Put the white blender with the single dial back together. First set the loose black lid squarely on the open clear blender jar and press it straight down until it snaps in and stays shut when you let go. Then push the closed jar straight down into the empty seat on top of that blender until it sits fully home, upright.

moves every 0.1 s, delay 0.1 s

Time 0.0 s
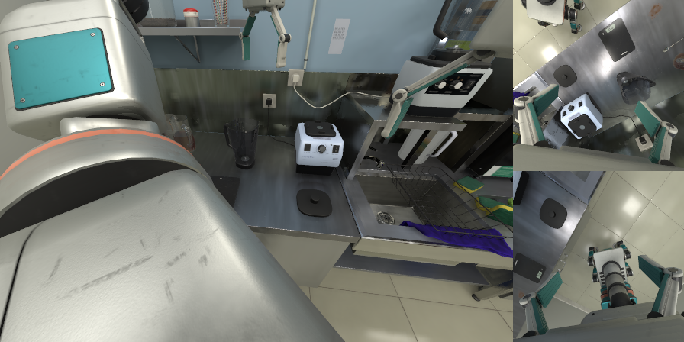C540 R566533298500600500562500421144e599487222 L505521399500600500438500579144e439485355

hold
L500504500501504498500
L499511499502510495500
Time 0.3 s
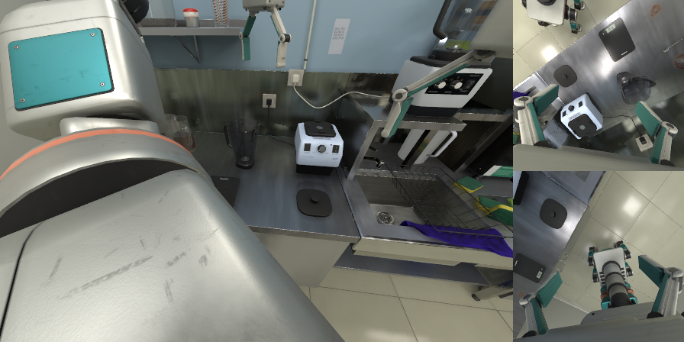C540 R566533298500600500562500421144e599487222 L505521399500600500439500579144e438486355

L499520498503519491500
L499528497505526488500
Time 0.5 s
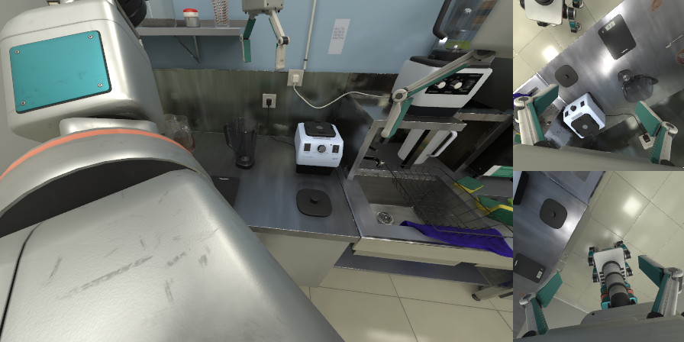C540 R566534298500600500562500421144e599487222 L505523398503600501443501582144e437487356

L500532496506530487500
L502534495508532486500
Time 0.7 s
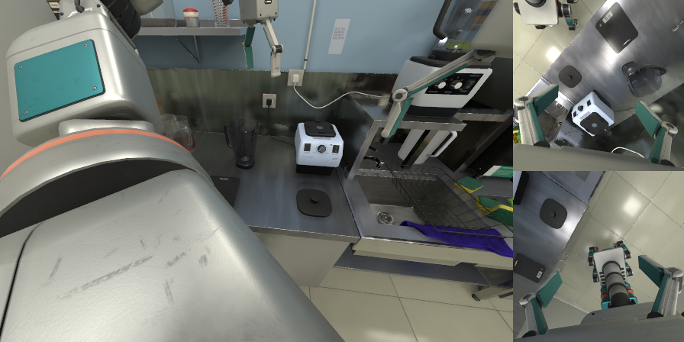C540 R566533298500600500562500421144e599487222 L504528398510599503457502590144e431492358

L503534495509533486500
L504533495510533486500
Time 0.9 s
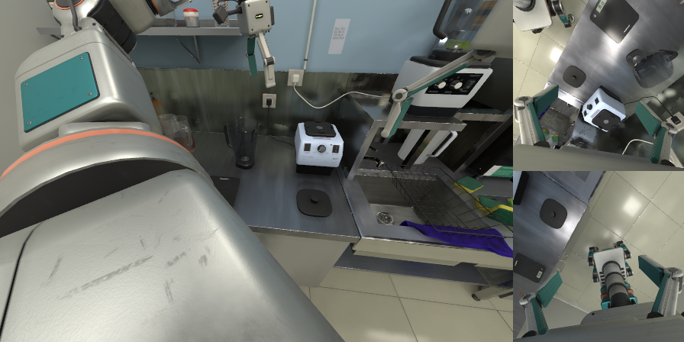C540 R566533298500600500562500421144e599487222 L505534397519598505475500597144e424500360

L505533495511532486500
L506533495512532487500
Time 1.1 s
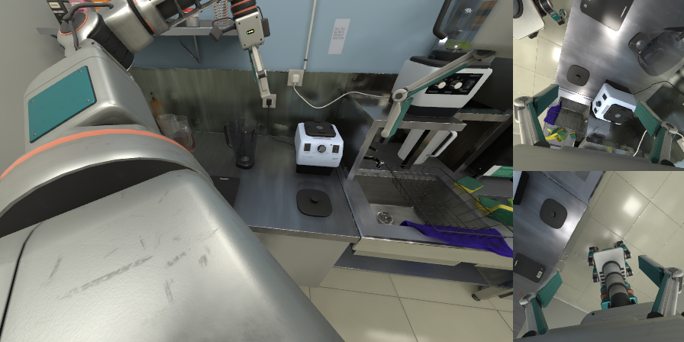C540 R566533298500600500562500421144e599487222 L505539396528596506493495600144e418508362

L507533494513532487500
L508533495515532488500
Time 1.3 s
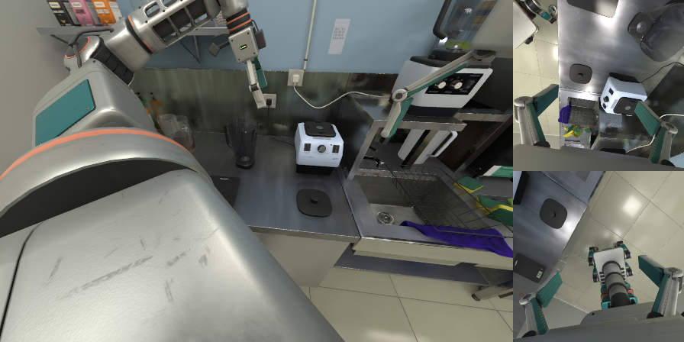C540 R566533298500600500562500421144e599487222 L506545396536593507511488599144e413518363

L509533495515531488500
L510533494516531489460
